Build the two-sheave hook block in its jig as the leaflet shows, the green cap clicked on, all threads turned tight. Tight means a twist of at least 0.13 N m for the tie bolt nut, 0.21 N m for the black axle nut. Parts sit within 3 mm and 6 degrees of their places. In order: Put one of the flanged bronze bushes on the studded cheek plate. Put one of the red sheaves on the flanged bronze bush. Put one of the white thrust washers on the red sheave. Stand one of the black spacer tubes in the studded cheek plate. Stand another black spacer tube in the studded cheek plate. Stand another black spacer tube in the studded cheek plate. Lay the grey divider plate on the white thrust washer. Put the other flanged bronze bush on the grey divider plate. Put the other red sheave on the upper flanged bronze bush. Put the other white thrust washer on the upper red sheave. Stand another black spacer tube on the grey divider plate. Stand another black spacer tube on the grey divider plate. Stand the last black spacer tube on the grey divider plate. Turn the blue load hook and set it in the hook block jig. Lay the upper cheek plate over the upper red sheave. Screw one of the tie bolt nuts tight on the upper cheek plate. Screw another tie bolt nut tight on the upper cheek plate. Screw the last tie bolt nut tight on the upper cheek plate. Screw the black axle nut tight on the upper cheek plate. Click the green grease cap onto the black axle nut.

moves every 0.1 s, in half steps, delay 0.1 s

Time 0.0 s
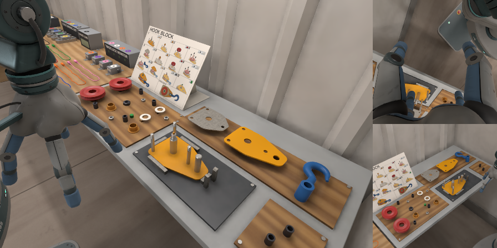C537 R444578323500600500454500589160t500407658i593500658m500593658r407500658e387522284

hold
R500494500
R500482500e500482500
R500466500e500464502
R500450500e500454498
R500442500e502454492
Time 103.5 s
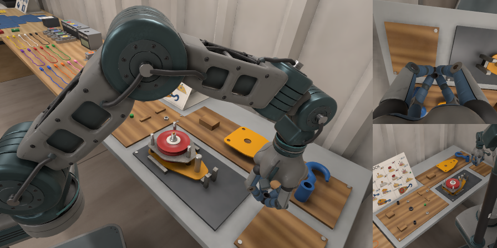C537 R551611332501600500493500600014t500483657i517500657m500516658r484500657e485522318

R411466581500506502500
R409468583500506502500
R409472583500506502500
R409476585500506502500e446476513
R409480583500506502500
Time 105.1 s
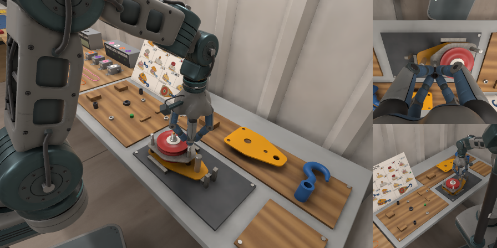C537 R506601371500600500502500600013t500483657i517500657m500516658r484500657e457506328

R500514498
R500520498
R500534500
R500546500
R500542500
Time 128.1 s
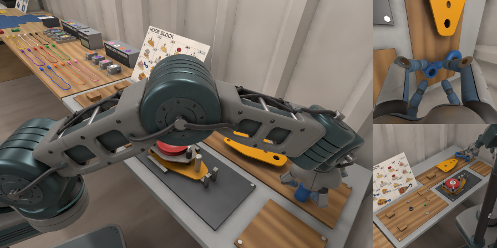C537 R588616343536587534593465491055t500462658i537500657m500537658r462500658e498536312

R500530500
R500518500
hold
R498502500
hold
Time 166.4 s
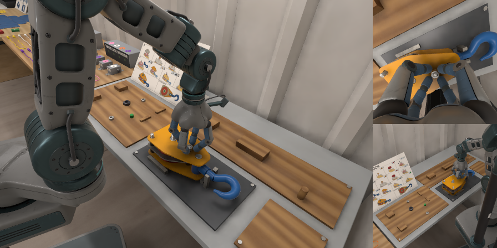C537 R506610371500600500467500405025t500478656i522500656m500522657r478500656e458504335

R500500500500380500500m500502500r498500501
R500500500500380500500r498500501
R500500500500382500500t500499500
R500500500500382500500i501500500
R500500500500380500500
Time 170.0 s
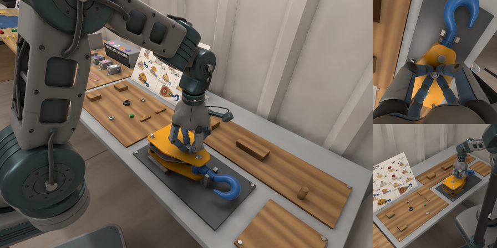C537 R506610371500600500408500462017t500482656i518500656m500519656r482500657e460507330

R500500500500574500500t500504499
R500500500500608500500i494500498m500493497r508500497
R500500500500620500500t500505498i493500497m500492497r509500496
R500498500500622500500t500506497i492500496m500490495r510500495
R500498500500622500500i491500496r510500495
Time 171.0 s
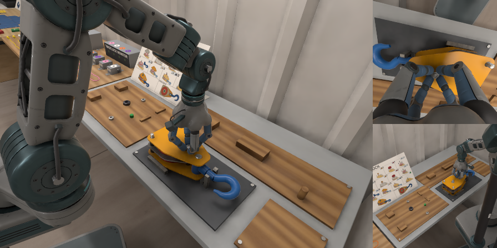C537 R506610371501600500493500600016t500483656i517500656m500518656r483500657e459506331

R502498502500620500500
R502498500502620500500
R502500502500622500500
R502498500500622500500
R502498500502622500500
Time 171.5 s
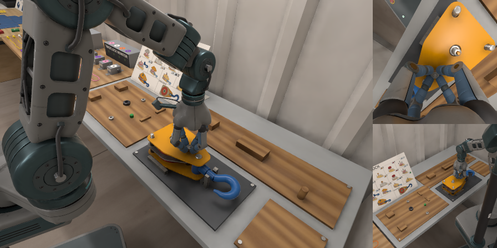C537 R506610371500600499586500551016t500483656i517500656m500518656r483500657e460506332

R502498500502620500500
R502498500500620500500
R502498500500622500500
R502498500500622500500
R502498500500622500500e498500500
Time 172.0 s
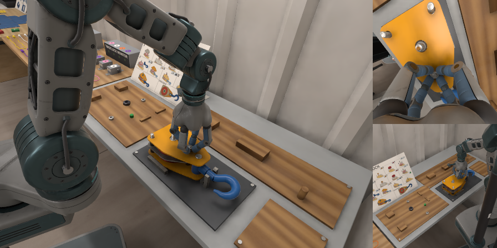C537 R506610371500600500584500446016t500483656i517500656m500518656r483500657e459505334

R502498500500622500500
R502498498500622498500
R500498498500620498500
R500498498500620500500
R500498498500622500500
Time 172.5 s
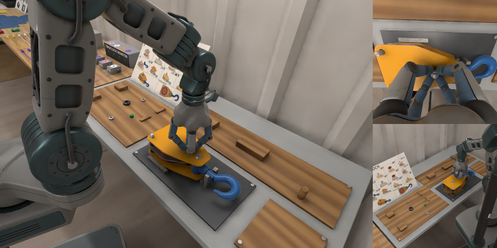C537 R506610371500600500490500400016t500483656i517500656m500518656r483500657e458504335

R500498500498596500500
R500498500498548500500
hold
Rt500505498i493499497m500493497r509499496
Rt500504498i495499498m500495498r507499497
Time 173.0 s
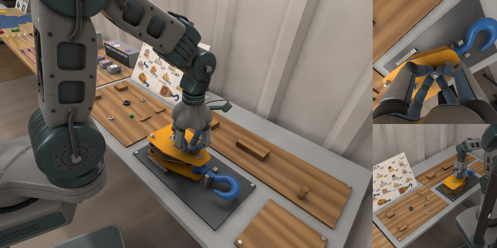C537 R506610371500600500440500420016t500483656i517500656m500518656r483500657e458504337

Rt500502499i498500499m500497499r504500498
R500496498500498500500t500501500i499500500m500499500r500500499
R500496498500494500500t500498500i502500500m500502500r498500500
R500496500500488500500t500496500i504500500m500504500r496500500
R500498500500464500500t500496500i504500500
R500500500500422500500t500497500i503500500e506504486
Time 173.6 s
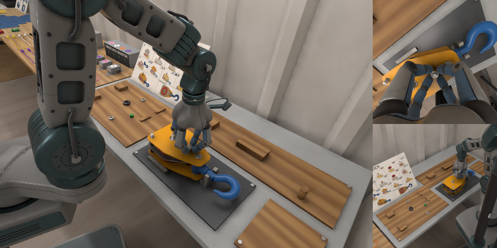C537 R506610371500600500446500416022t500480657i520500657m500521657r479500657e458504337

R500500500500392500500t500497500i503500500m500502500r497500500
R500500498500380500500m500502500r497500500
R500500502500380500500t500498500i502500500m500502500
R498500502500380500500i502500501m500502501
R500498500500380500500t500499501
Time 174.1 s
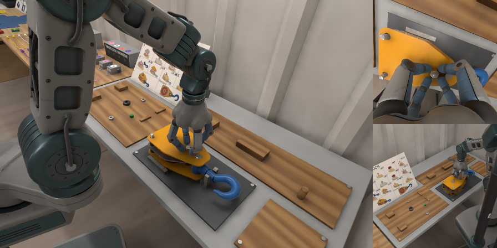C537 R506610371500600500541499409029t500476657i524500657m500524657r476500657e459504334

R500500500500380500500
R500500502500380502500
R500500500500380502500
R500500498500380500500
R500500498500380500500
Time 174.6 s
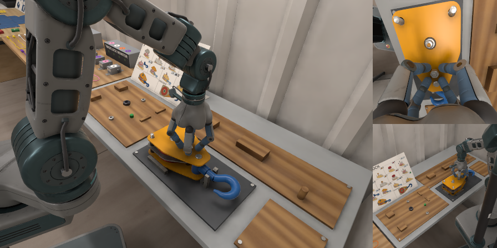C537 R506610371500600500600500495031t500475658i525500658m500525658r475500657e459505333

R500500500500380500500
R500500500500380500500
R500500500500380500500
R500500500500380500500
R500500500500380500500
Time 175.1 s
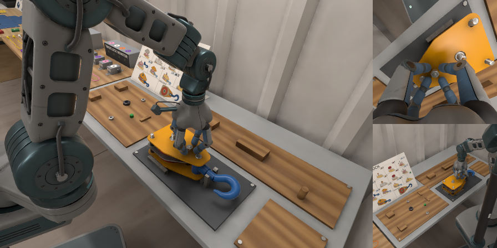C537 R506610371500600500550500587031t500475658i525500658m500525658r475500657e459506332

R500500500500380500500e502506490
R500500500500380500500
R500500500500380500500
R500500502500380500500
R500498500500380498500
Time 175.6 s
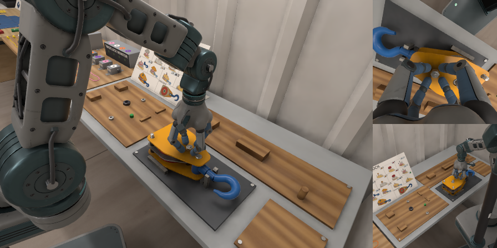C537 R506610371499600500446500584031t500475658i525500658m500525658r475500657e460507330

R500498498500380498500
R500500500500380500500
R500502502500380500500
R500502500500382500500
R500502498500408500500
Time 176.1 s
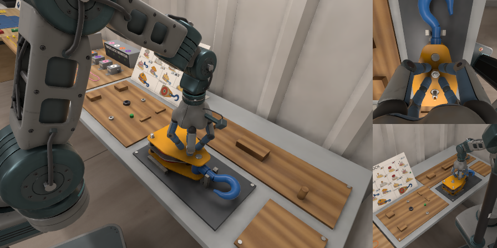C537 R506610371500600500400500490031t500475658i525500658m500525658r475500657e460507330

R500502500500452500500
hold
hold
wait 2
Rt500505500i495500500m500494500r504500501
Rt500506500
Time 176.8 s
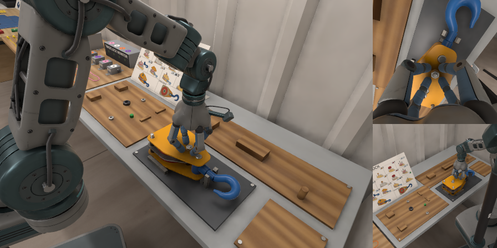C537 R506610371500600500409500460031t500475658i525500658m500525658r475500657e460507330

Rt500506500i495500500m500494500r504500500
Rt500505500i494500500m500495500r506500500
Rt500503498i495500498m500495498r505500498
Rt500505497i492500496m500491496r509500496
R500500500500508500500t500505497i492500496m500491495
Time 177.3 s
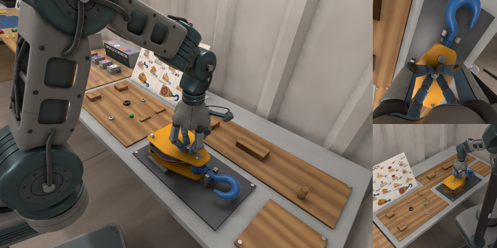C537 R506610371500600500408500460018t500482658i519500658m500519658r481500658e460507330

R500500500500550500500t500506497i491500495m500489494r509500495
R500500500500594500500t500507497i490500495r510500495e498502496
R502498500500616500500
R500498500500620500500
R500498500500622500500t500506497
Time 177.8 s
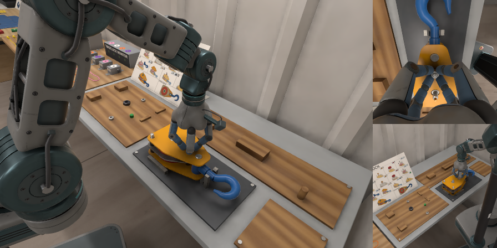C537 R506610371500600500401500515015t500483657i517500657m500517657r483500656e460508330

R500498500500622500500m500489495
R500498500500622500500
R500498500500622500500
R500498500500622500500
R500498500500622500500
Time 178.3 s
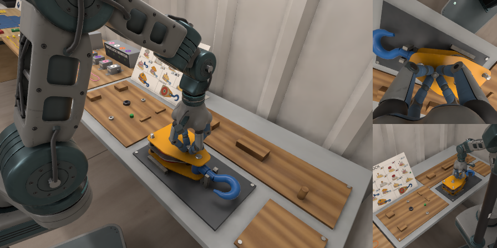C537 R506610371500600500469500595015t500483657i518500657m500517657r483500656e460506331

R500498500500622500500
R500498500500620500500e500502500
R500498500500620500500
R500498498500622500500
R500498500500622500500
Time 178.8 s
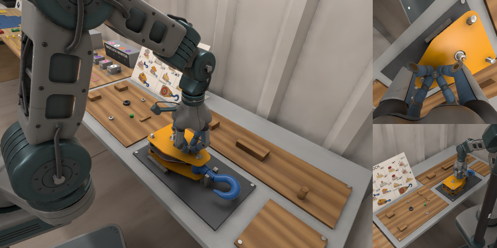C537 R506610371500600500571500570015t500483657i518500657m500517657r483500657e459506331

R500498500500622500500
R500498500500622500500
R500498500500622500500
R500498500500622500500
R500498500500622500500e502500500
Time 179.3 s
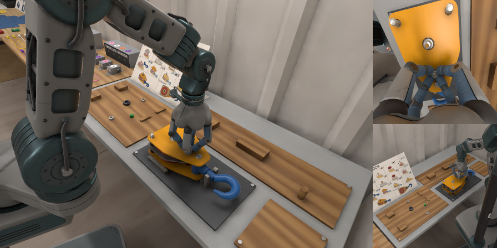C537 R506610371500600500595500467015t500483657i517500657m500517657r483500657e459505333

R500498500500622500500
R500498500502622500500
R500498500500622500500
R500498500500620500500
R500498500500622500500
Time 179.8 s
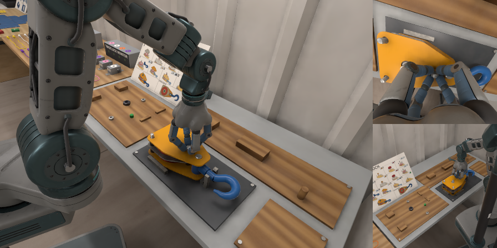C537 R506610371500600500513500401015t500483657i517500657m500517657r482500657e459504334

R500498500500614500500
R500498500500572500500
R500498500500528500500
hold
hold
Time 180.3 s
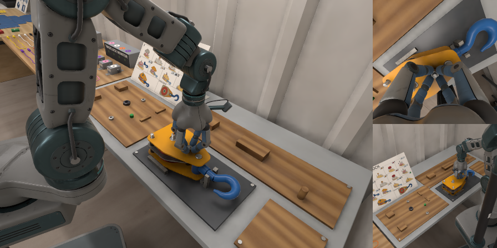C537 R506610371500600500440500420015t500483657i517500657m500517657r482500657e458504336

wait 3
R500496500
hold
hold
Rt500503499i495499498m500495498r505499498
R500494500500496500500t500499500i499500500m500499500r499500500
R500494500500490500500t500498500i502500500m500502500r498500500
R500494500500480500500t500496500i504500500m500504500r496500500
R500498500500444500500t500496500i505500500m500504499r496500500
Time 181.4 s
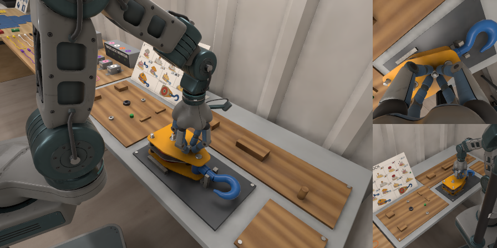C537 R506610371500600500443499418018t500482657i518500657m500519658r481500657e458504336

R498500500500406500500
R498500498502386500500t500497500m500503500
R500500498500382500500i502500500r498500500
R500500500500382500500e506506488
R500502502500382500500
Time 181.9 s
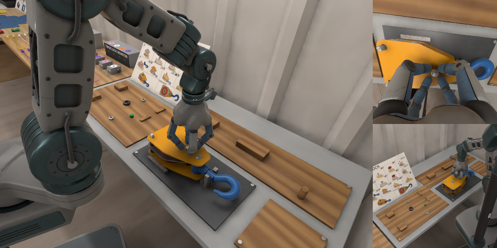C537 R506609371500600500520500402028t500477657i523500657m500523657r477500657e458504335

R500500498500382500500
R500500500500382500500m500501500
R500500502500382500500
R500500500500382500500
R500500498500382500500
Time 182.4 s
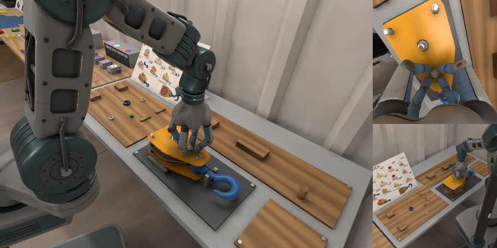C537 R506610371500600500596500471029t500476657i524500657m500524657r476500657e459505333

R500500500500382502500
R500500500500382500500
R500500500500382500500
R500498500500382500500
R500500500498384500500
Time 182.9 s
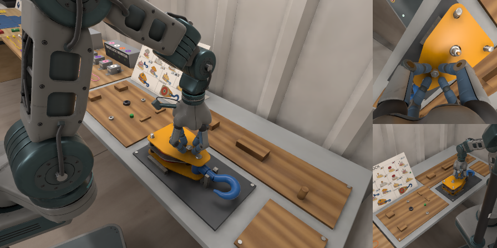C537 R506610371500600500571500571029t500476657i524500657m500525657r476500657e459505331

R500500500500382500500
R500500500500382500500e500508492
R500500500500382500500
R500500500500382500500
R500500502500382500500
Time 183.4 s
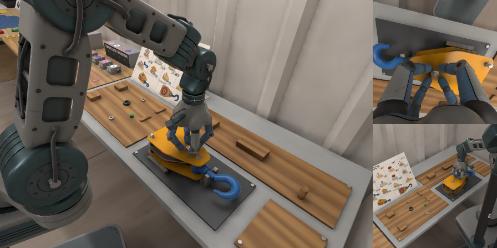C537 R506610371500600500471500596029t500476657i524500657m500525657r476500657e459507330

R500500500500382500500
R500500498500382498500
R500502500500390498500
R500502500500430500500
hold
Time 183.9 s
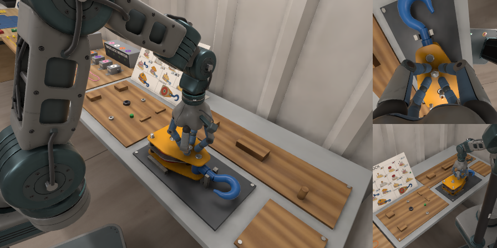C537 R506610371500600500402500522029t500476657i524500657m500525657r476500657e459507330

R500500500
hold
hold
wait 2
R500502500
hold
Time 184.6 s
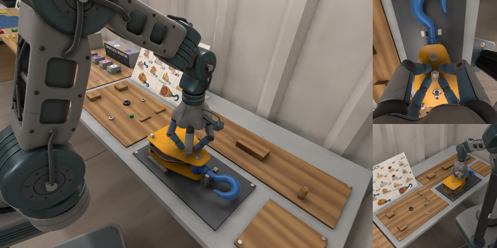C537 R506610371500600500401500511029t500476657i524500657m500525657r476500657e460507330

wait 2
Rt500504500i496500500m500496500r504500500
hold
Ri496500500m500496500r504500500
Rt500504500i496500500m500496500r504500500
Ri496500500m500496500r504500500
Rt500501500i497500499m500497499r503500499
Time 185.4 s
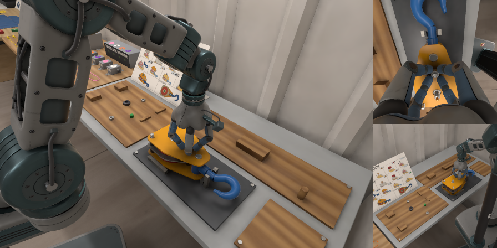C537 R506610371500600500401500511019t500481657i519500657m500520657r481500657e460507330

Rt500503498i493500497m500493497r507500497
Rt500506496i489500494m500489494r511500494
R500500500500526500500
R500498500500572500500
R500498500500608500500t500505498m500491496
R500498500500620500500
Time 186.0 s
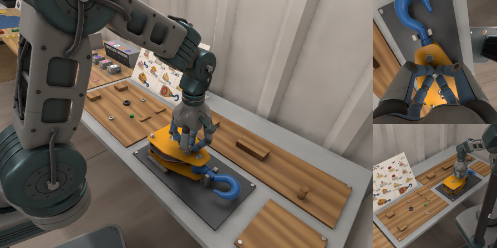C537 R506610371500600500410500543015t500483656i518500656m500517656r483500656e460507330

R500498500500622500500e500500498
R502498500500622500500
R502498500500622500500
R500498500500622500500
R500498500500622500500
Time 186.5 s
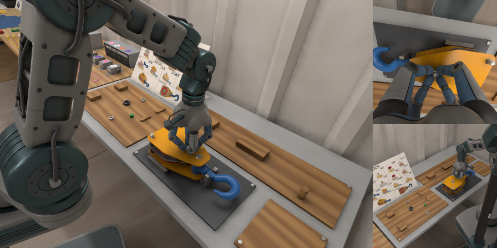C537 R506611371500600500499500600015t500483656i518500656m500517656r483500656e460507331

R502498500500622500500
R502498500500622500500
R500498498500622500500
R500498498500622500500e500500498
R500496498500622500500
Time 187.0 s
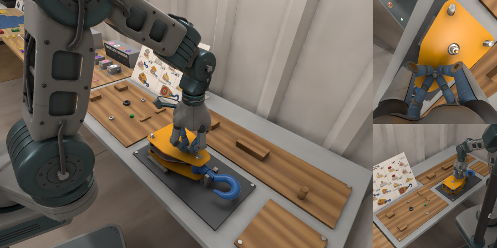C537 R506611371500600500589500545015t500483656i518500656m500517656r483500656e460506332

R500496498500596500500
R500498500500550500500i489499495
Ri490499495m500493496r508499496
R500502498t500501500i495499498m500498499r504499498
Ri495499498r503499499
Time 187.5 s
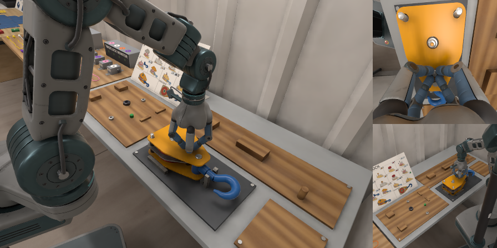C537 R506610371500600500600500491011t500484655i516500656m500514655r484500655e459505332

R500506498500502500500i497499499m500501501r503499499
R500508498500508500500i496499498r503499499
R500510498500520500500i496499498r503499499
R500512498500538502500i496499499r503499499
R500512500500550502500i496499499r503499499
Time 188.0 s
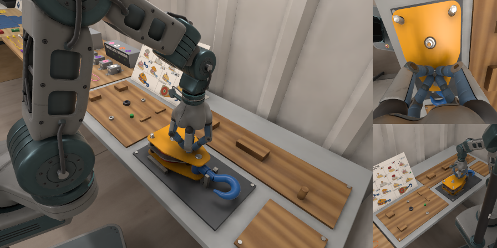C537 R506610371501600500598500480012t500484656i516500655m500515655r484500655e459505332

R500512500498554500500i496499499r503499499
R498512500498556500500t500502499i497498498r503498499
R498512500500556500500i497498498r503498499
R500512498500552502500i497498498m500499499r503498499
R500512498500544502500i497498499r503498499
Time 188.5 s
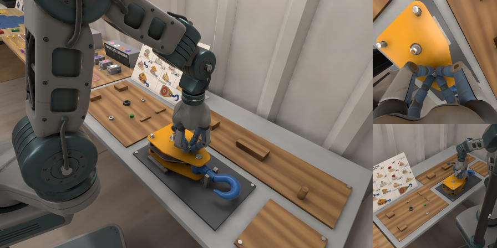C537 R506610371500600500577500436013t500484656i516500655m500516656r484500655e459505333

R500512500500540500500i497498499r503498499
R500510500500538500500i497498499r503498499
R500510500498538500500i497498499r503498499
R500510498498538502500i497498499r503498499
R500510498500538502500i498498500m500497499r503498499
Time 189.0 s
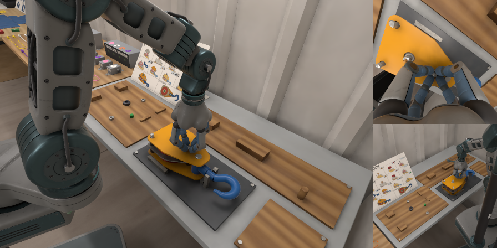C537 R506610371500600500549500413014t500483656i515500655m500517656r484500656e459504334

R500510498500538500500i498498500r503498499
R500510498500538500500i498498500r503498499e504504500
R500510498498538500500i498498499r503498499e506504500
R500510498500538500500i497498499r503498499
R500510500500538502500i497498499r504498499
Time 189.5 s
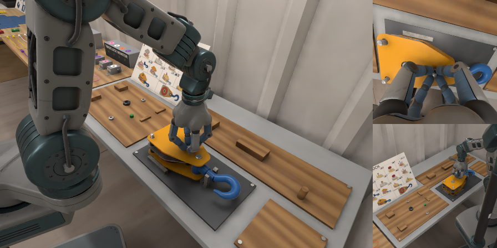C537 R506610371500600500516500401014t500483656i517500656m500516656r484500656e459504334

R500510500500538502500i496498499m500498500r504498499
R500510500498538500500i496498498r505498498
R498508500498538500500i495498498r506498497
R500508500500538500500i495498498r506498497
R500508498500530500500i495498498r506498497
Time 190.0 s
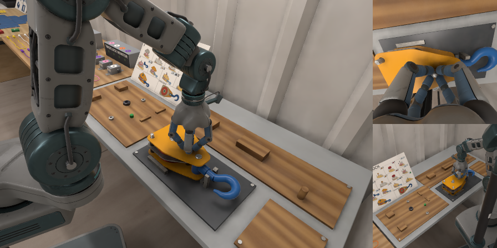C537 R506610371500600500481500402014t500483656i517500656m500517656r482500657e459504335

R500508498500516500500t500503498i494498497m500495497r508498496
Rt500504498i492498497m500494497r509498496
Rt500505498i491498496m500492496r510498495
Ri490498496m500491496r511498495
Rt500503499i495499498m500496498r505499498
R500504498500496502500t500500499i501500500m500501500r499500500
R500502498500492502500t500498500i502500500m500502500r498500500
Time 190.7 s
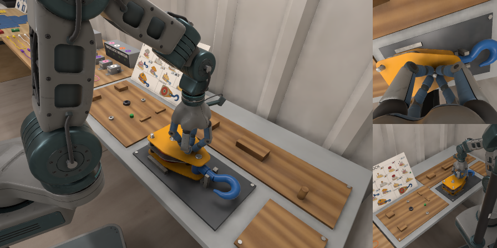C537 R506610371500600500471501404015t500483656i517500656m500517656r483500656e458504335

R500498498500488500500t500496500i504500500m500504500r496500500
R500496500498464500500t500496500i504500500m500504500r496500500
R500496500498424500500
R500498502500396500500t500497501i504500501m500504501r497500501
R500500500500386500500t500497502i504500501m500504501r497500501
